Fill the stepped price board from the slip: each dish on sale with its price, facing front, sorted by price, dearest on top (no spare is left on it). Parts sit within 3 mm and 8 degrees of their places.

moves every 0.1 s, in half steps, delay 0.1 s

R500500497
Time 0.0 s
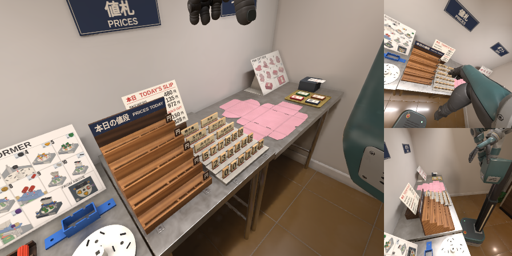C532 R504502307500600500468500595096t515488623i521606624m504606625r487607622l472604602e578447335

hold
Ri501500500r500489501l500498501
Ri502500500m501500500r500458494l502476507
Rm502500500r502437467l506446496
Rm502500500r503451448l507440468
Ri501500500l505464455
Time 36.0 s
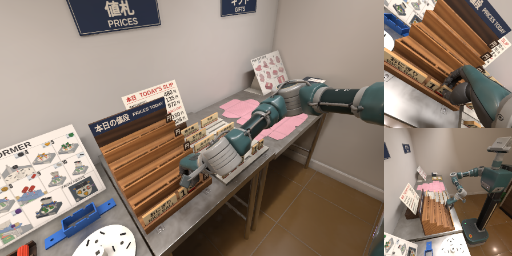C532 R485622350492599509436488576003t515538624i524556625m506556625r490542556l478542551e571566377

R500510497
R500508500
R499508498
R500508497
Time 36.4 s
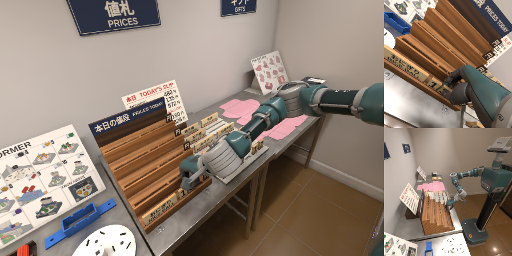C532 R485624350492599509435488575003t515538624i524557625m506556625r490542556l478542551e571567376

R500510497
R500512497
R500498497
hold
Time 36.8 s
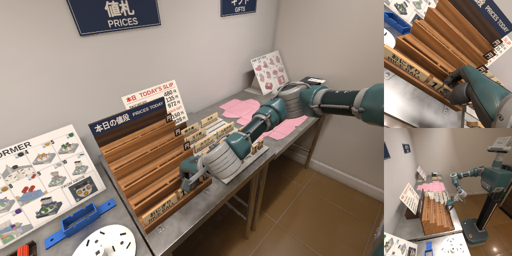C532 R485624350492599509435488575003t515538624i524556625m506556625r490542556l478542551e571567376

hold
R500500497
hold
hold
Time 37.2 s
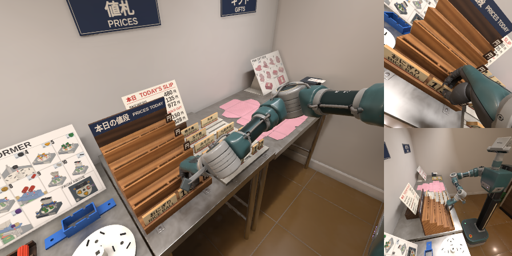C532 R485624350492599509435488575003t515538624i524556625m506556625r490542556l478542551e571567376

Rt501509497i499495499m500495498r500501500
Rt500502500i500499500m500499500r500501500
Rt500499500i500501500m500501500r500499500
Rt500499500i500502500m500502500r500499500
Rt500498499i500502499m500502499
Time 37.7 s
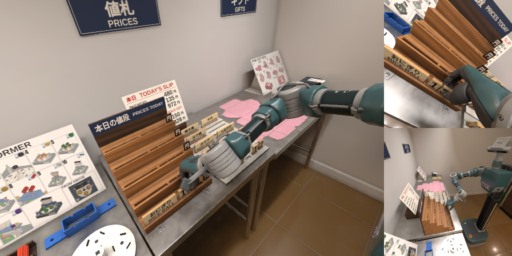C532 R485624350492599509435488575007t515536624i524558625m506558625r490542556l478542551e571567376

Rt500498500i500503500m500502500
Rt500498500i500502500m500502500
Rt500498500m500502500r500500503l501498502
R500490497t500498500r500499503l501498505
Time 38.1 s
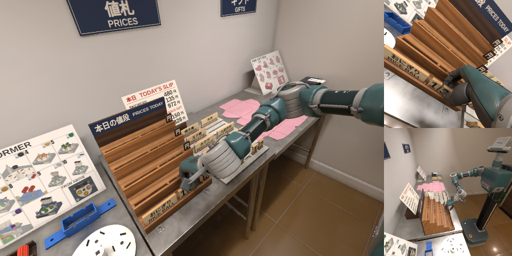C532 R485624350492599509435488575011t515534624i524561625m506560625r490542556l478541551e571567376

R503470497r500499507l500499504
R508450504l500499503
R519440521l500500502
R531440539500502500500t500495500i499505500m500505500r500500502e543460524
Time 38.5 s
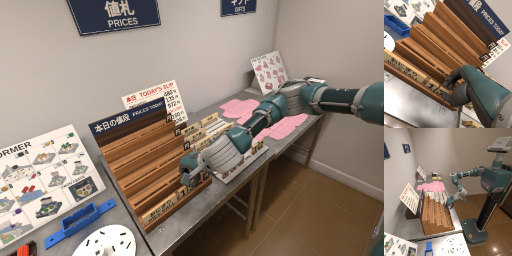C532 R487616351492599509435488575013t515533624i524561625m506561625r491540563l478539556e574563379

R541448554r500500502l500500502e561458528
R543460566502502499500e573466526
R542476574502502499500l500500502e575476519
R539492579503504500500r500500501e573482513
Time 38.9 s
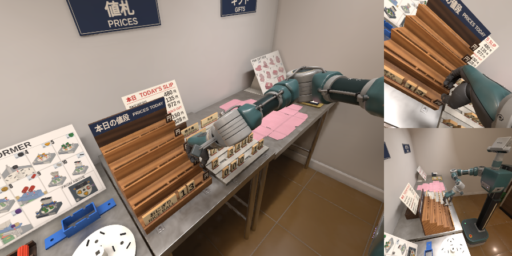C532 R496606364492599510436488576022t515528624i523565625m506566625r491540565l478539558e589556384

R532512577l501500501
R521528573l501500501
R509542565500502500500
R500546551
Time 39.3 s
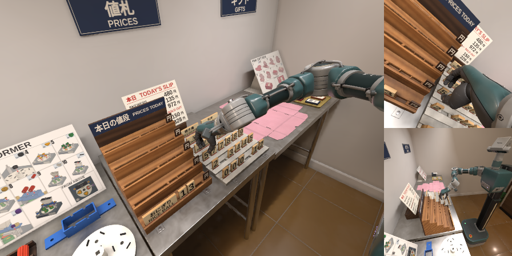C532 R502610381493599510437487577023t515528624i523566625m506566625r491540566l479539559e600556385

R496538534
R495524517
R497510505
hold
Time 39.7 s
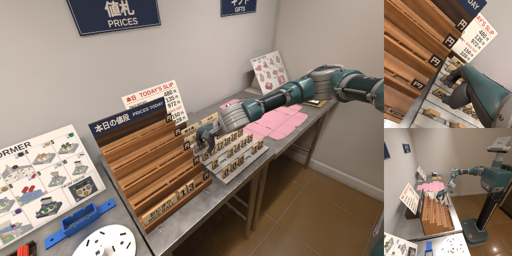C532 R501617388493599510438487577023t515528624i523566625m506566625r491540566l479539559e600559384

hold
R500510497
R500520497502500499500
R500522497
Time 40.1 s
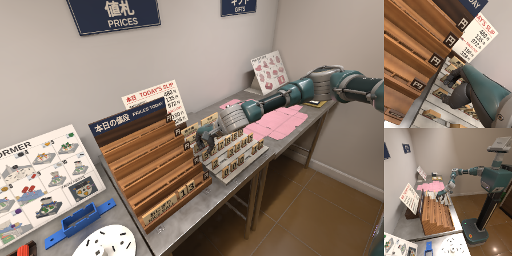C532 R501620388493599511438487577023t515528624i523566625m506566625r491540566l479539559e600560384

R500518497t500502500i500498500m500498500
R500512497t500504500i500496500m500496500
R499506496t500504500
Rt500502500i501500500m501500500
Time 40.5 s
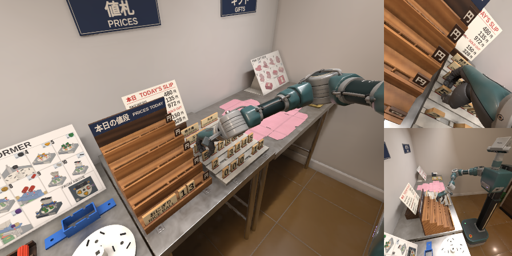C532 R501623388493599511438487577017t515531624i523563625m506563625r491540566l479539559e600562384

Rt501507498i500498499m500497499r500500498l500500499
Rt500503500i500496500m500496500r499500500l500499500
Rt500502501i500497501l500500501
Rt500501501i500497501m500497501r500500501l500500501
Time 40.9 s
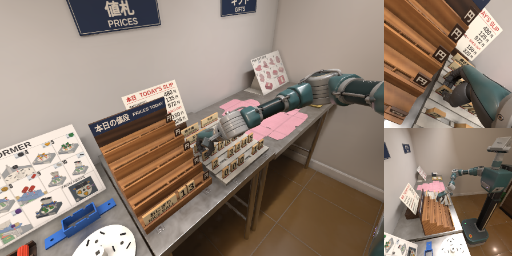C532 R501623388493599511438487577009t515535624i524560625m506559625r490540566l479539559e600562384

Rt500503500i500495500m500496500
Rt500504500i500494500m500495500
Rt500499500m500495500
Rt500506498i499497499m500498499r500500499l500500499
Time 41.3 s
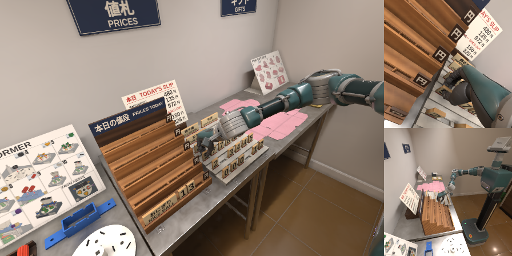C532 R501623388493599511438487577005t515535625i524555626m506555626r490540566l479539560e600562384

Rt501514495i499495497m500497497r500500497l500500497
R499496498t502520492i498494496m499495496l501500497
R500476497t502518494r500500497l501501497e500486503
R501452494i498492497m499492496r500500497l501501497e502472506
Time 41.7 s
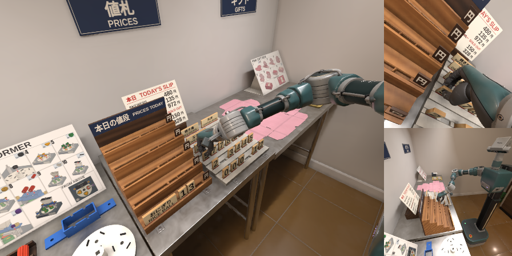C532 R501621388493599511438487577003t515538624i523556625m506556625r490540563l479539557e600561384

R501426486r500500497e503462507
R501410476t502515494i499491497r500500497l500500498e498458507
R496410460e485464504
R488424448499500498500i498491497r500501497l500500498e474468503
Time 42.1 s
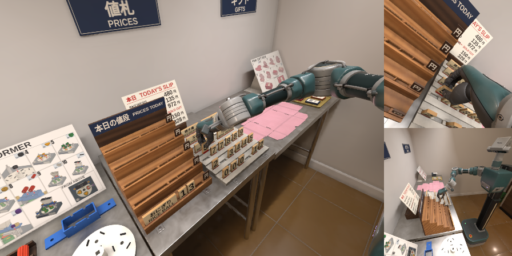C532 R501606385493599511438487577003t515538624i524556625m506556625r490540560l479540554e599552385

R481446435e459476500
R477470426499500498500e449486497
R473498422r499501498l500501499
R471522420499500498500
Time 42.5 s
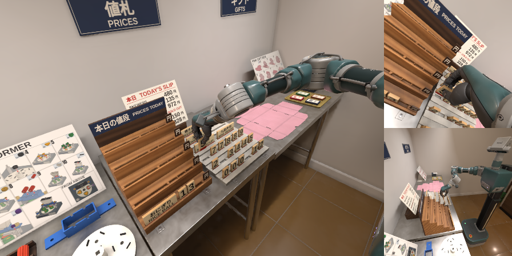C532 R497596371493599510438488577003t515538624i523556625m506556625r490541557l479540552e588549385

R475548428
R482566440499500498500
R493578459e476546486
R501580479e492538491
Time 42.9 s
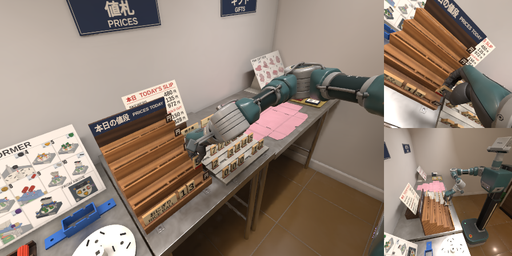C532 R492610356494599509438489578003t515538624i523556625m506556625r490542556l478541551e578558381

R502564493
R502542499
R500520500
hold
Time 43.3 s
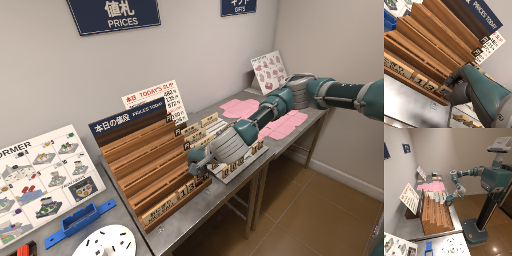C532 R493620356494599509438489578003t515538624i523556625m506556625r490542556l478541551e578563380

hold
hold
R499500496
R499504496500502500500
R499506496
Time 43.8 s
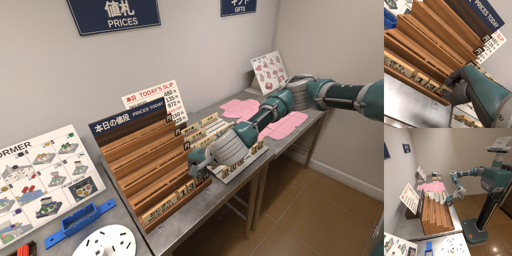C532 R492620355494599509438489578003t515538624i523556625m506556625r490542556l478541551e578563380

R500508497
R500510497
R499510498
R499510498
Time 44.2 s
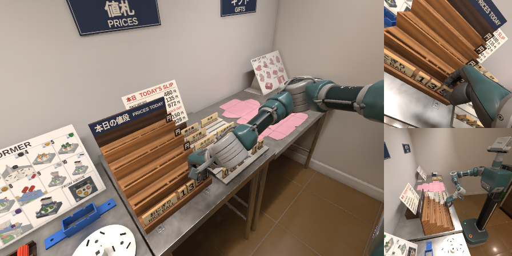C532 R492622355494599509438490578003t515538624i523556625m506556625r490542556l478541551e578565379

R500508497
R500508497
R500508497
R500510497
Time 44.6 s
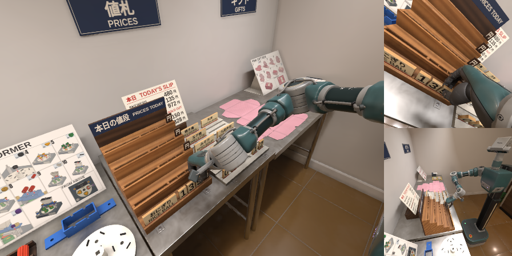C532 R492624355494599509438489578003t515538624i523556625m506556625r490542556l478541551e578566379

R499500498
R500498497
hold
hold
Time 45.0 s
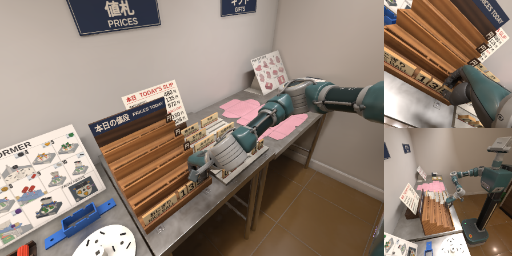C532 R492624355494599509438490578003t515538624i523556625m506556625r490542556l478541551e578566379

hold
hold
Rt502510497i499494498m500495498r500501500
Rt500502500i500499500m500499500r500501500
Rt500499500i500501500m500501500r500499500
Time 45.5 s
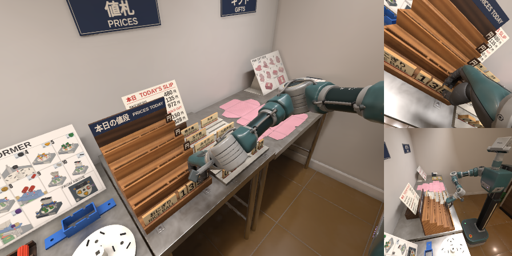C532 R492624355494599509438489578004t515537624i524556626m506556625r490542556l478541551e578566379

Rt500499500i500501500m500501500r500499500
Rt500499500i500502500m500502500
Rt500498500i500503500m500503500
hold
Ri500503500r500500502l500499502
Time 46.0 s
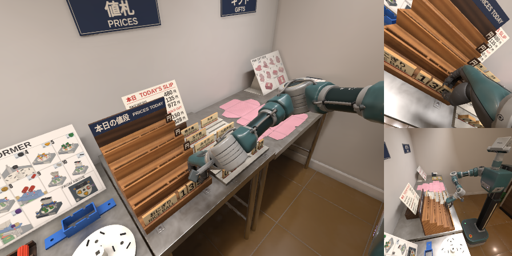C532 R492624355494599509438490578010t515534624i524560626m506560625r490541556l478541551e578566379

Rt500499500m500501500l500499504
Rt500499500r500499505l500499503
R500492497m500501500l501499505
R499472496t500499500
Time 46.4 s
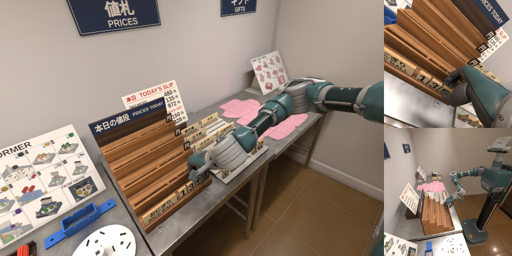C532 R492624355494599509438490578013t515533624i524562626m506561625r490541560l478540555e578566379

R499452496r500500502l501500503
R503444497r500500502l500500502
R509444505t500496500i500503499m500504500r500500502e512468511
R516452523501500502500t500495500r500500502e527468514
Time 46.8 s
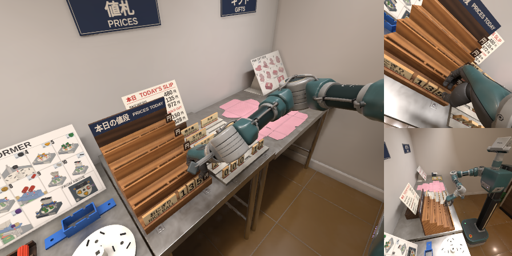C532 R493614355494599509438489578014t515533624i524562626m506561625r490540564l479539559e579560381

R524462545i500503500r500500502e548470518
R528474570
R526484587501500502500
R522498598
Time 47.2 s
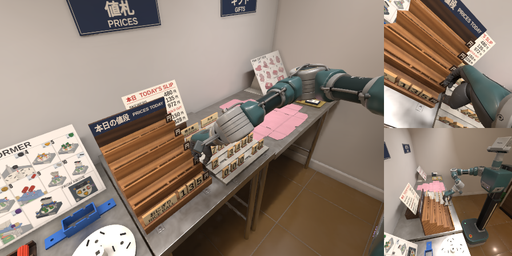C532 R498606368493599509439489578022t514528624i524565625m506565625r490540566l478539560e591555384

R517506604503500500500e562488507
R510516605e547490504
R503522603501498502500
R502526591
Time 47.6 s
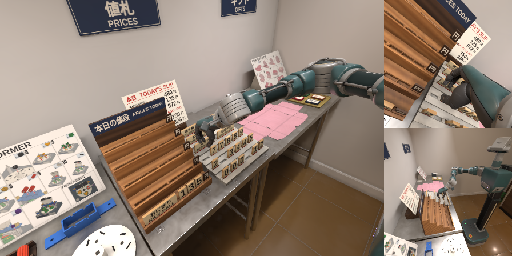C532 R502609391493599510438488578022t514528624i524565625m506565625r490540566l478539560e602554385

R501528574
R499526550
R499518527
R499508508
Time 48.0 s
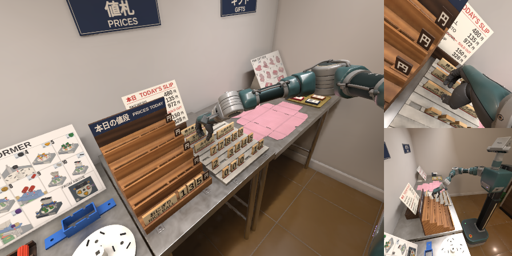C532 R502614406493599510438488577022t514528624i524565625m506565625r490540566l478539560e603556385

hold
hold
R500510497
R500522497502502499500
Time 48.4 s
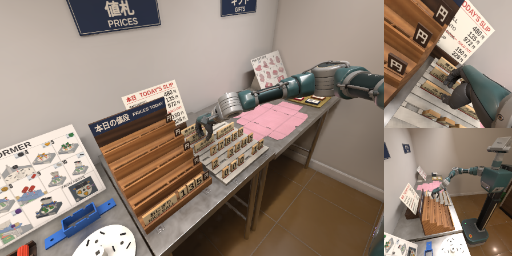C532 R502615406493599510438487577022t514528624i524565625m506565625r490540566l478539560e603556385

R499526498
R499520498t501502500i500497500m500498500
R500512497i500499500m500499500
Rt501507499i500496499m500497499r500500499l501500499e498494501
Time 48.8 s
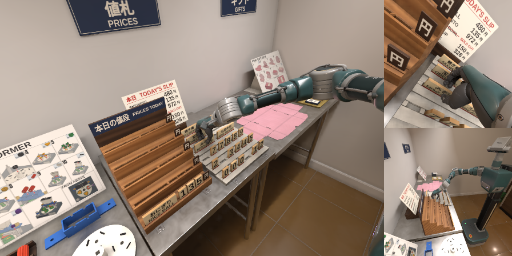C532 R502620407493599511438487578020t515529624i524564625m506564625r490540566l478539560e602559384

R500500497t500503500i500497500m500497500r500500501l501500500
Rt500503499i500497499r500500499
Rt500499501i500499501m500500501r500500501
Rt500502501i500496501m500496501
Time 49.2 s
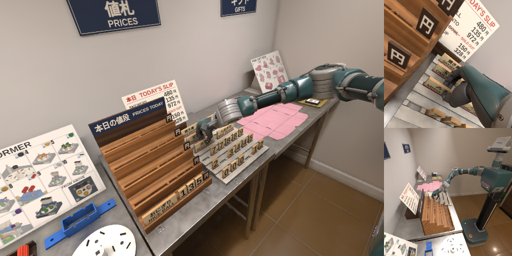C532 R502621406493599511438487578013t515533624i524560625m506561625r490540566l479539559e602558384

Ri500496500m500495500
Rt500505500i500493499m500494499
Rt500505500i500494500m500494500
Rt500501500i500498500m500495500
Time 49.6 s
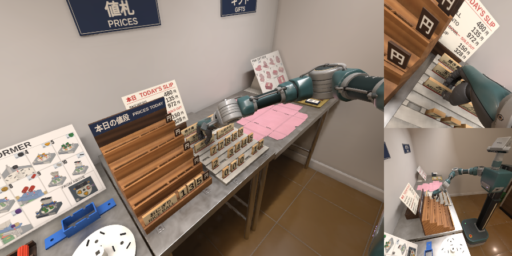C532 R502621406493599511438487578005t515535625i524555626m506556626r490540566l479539560e602558384

Rt500506498i499498499m500498499r500500499
Rt501514495i498496497m500497497r500500497l500500498
Rt502520493i498493497m499494496l500500497
R500486497t502517494i498492497m499493496r500500497
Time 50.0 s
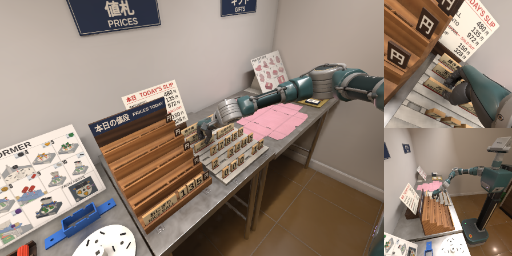C532 R502621406493599511438487578003t515537624i523555625m506556625r490540564l479539558e602558384

R502466496t502517494i498491497m499492496r500500497l501500497
R501438492r500500497
R499414486i499490496r500500497l501501498
R492398478r500500497l500500498
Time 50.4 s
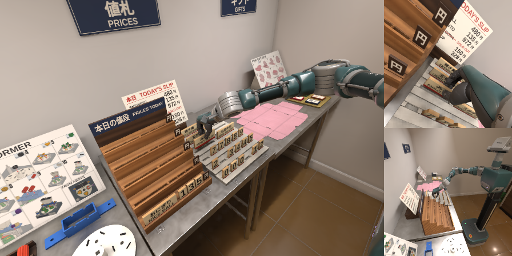C532 R502609405493599511439487578003t515537624i523555626m505555625r490540560l479539555e603553385

R485394469502498499500e485452504
R472404456i498492497r500501498l500500498e468454502
R459418443500500497500e450458502
R448440429500500497500e431470497
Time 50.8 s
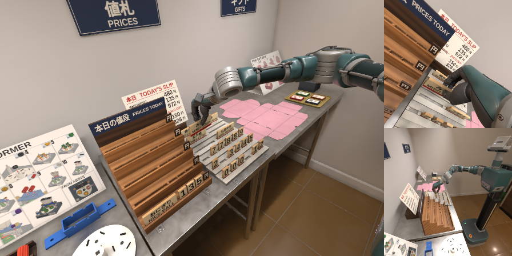C532 R496588397494599511438487577003t515537624i524555625m506555625r491541558l479540552e597543386

R439460418502500496500m500492496r499501499l500501499
R433480410502500496500
R433504408e408494479
R434516409500500497500i498491496r500501499l500501499
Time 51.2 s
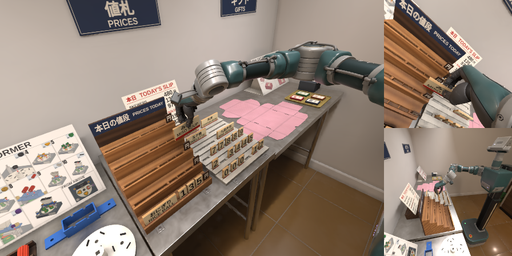C532 R482584378496599512438488577003t515537624i524555625m506555625r490541557l478541552e578540383

R437524412
R438534414500500497500
R439544415502500496500
R441548417e420524452
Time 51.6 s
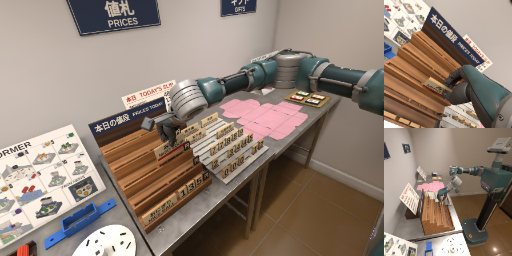C532 R468591360499599513437489577003t515537624i524554625m506555625r490542556l478541551e558544374

R445554419e423526446
R448558426e434528448
R456558436e443538448
R464546449e459548456
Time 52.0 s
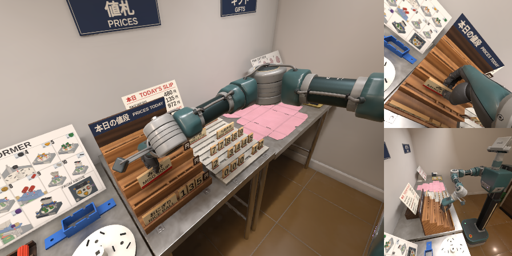C532 R457603344499599513437490577003t515537624i524554625m506555625r490542556l478541551e544550363

R477532465e476548468
R489518480
R498508491
R502500499502500499500
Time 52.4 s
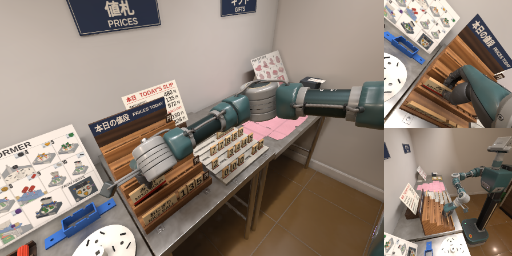C532 R453608339499599513437489577003t515537624i524554625m506555625r490542556l478541551e540556358

hold
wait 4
R503500500
hold
hold
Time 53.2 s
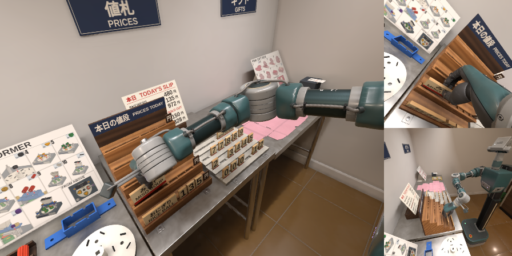C532 R454608340500599513437489577003t515537624i524554625m506555625r490542556l478541551e540556359

hold
R500500497
R499504498500504500500
R499508498
R500510497
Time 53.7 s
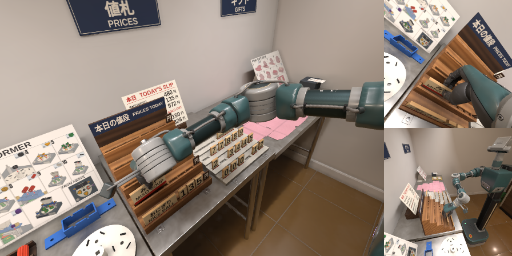C532 R453609340500599513439490578003t515537624i524554625m506555625r490542556l478541551e540557358

R500510497
R502510499
R500508497
R499504496
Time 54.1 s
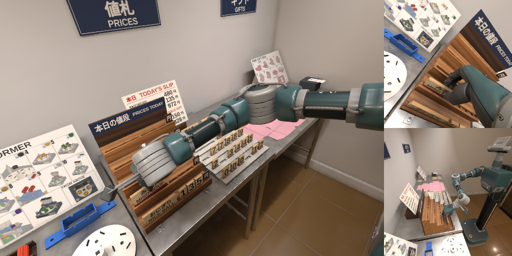C532 R453612340500599513439490578003t515537624i524554625m506555625r490542556l478541551e540558357

R499502496498500501500
R502502499495500504500
R504506502493500508500
R505508503493500508500
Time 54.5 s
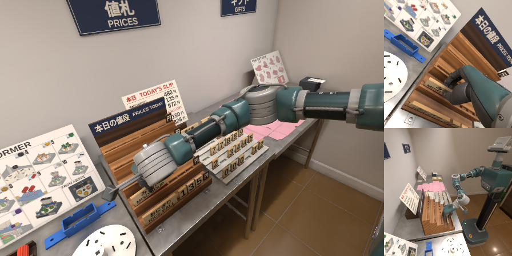C532 R453612340497599511439490579003t515537624i524554625m506555625r490542556l478541551e541560359

R506510501495500507500
R502510499
R500500497
hold
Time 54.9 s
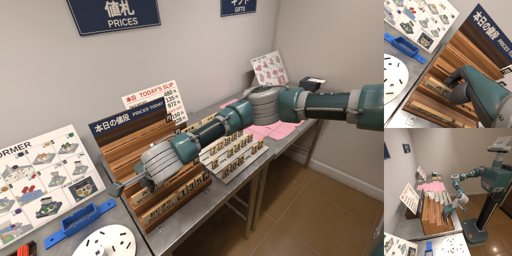C532 R454613340494599508440490579003t515537624i524554625m506555625r490542556l478541551e543561360

hold
hold
R500500497
hold
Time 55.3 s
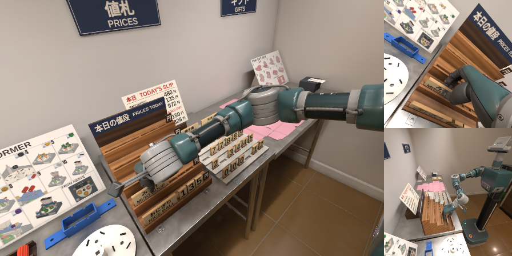C532 R454613340495599508440490579003t515537624i524555625m506555625r490543556l478541551e543561360

Rt503516494r500501500
Rt501508498i499496499m500496499
Rt500499500i500501500m500501500r500499500
Rr500499500
Rt500499500i500502500m500502500
Rt500498500i500502500m500502500
Rt500497500i500503500m500503500
Ri500503500m500503500l500500501
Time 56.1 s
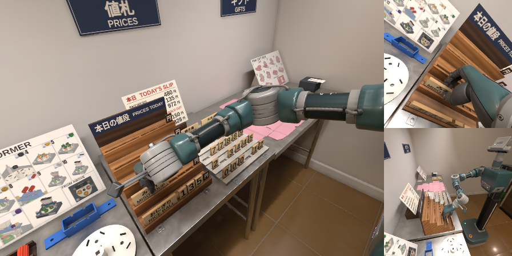C532 R454613340495599508439490579010t515533625i524558625m506559625r490542556l478541551e543561360

Ri500503500r500498503l500499503
Rr500499506
Rm500501500r500499505l501498505
R502490499l500500504
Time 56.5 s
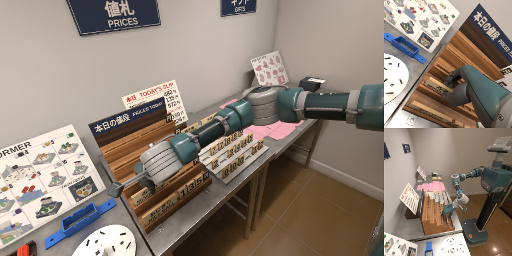C532 R454613340495599508439490579014t515532625i524561625m506561625r490540561l478540554e543561360

R500476497r500500502l500500503
R503470500r500500502
R510470502r500500502l501500502
R527474514t500496500i499504500m500504500r500500502
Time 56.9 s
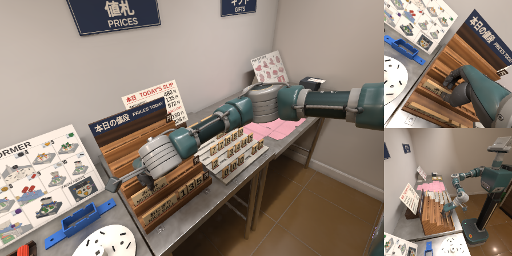C532 R454608341494599508439490579014t515532625i524561625m506561625r490540564l478540558e543558361

R544478526r500500502
R564486538l500499501e557490549
R581494546e574492556
R591502550e586498556
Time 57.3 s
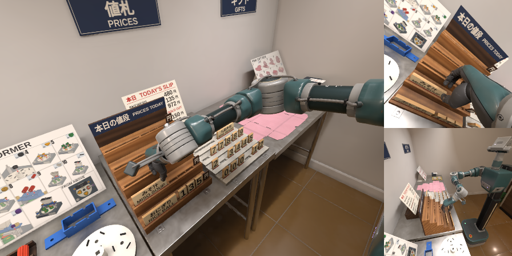C532 R467605348494599509439490579022t515528625i523565625m506565625r490540566l479539560e555557371

R596506551503498500500e597502553
R596508551e602502546
R597512550e607502540
R597514550e608498531
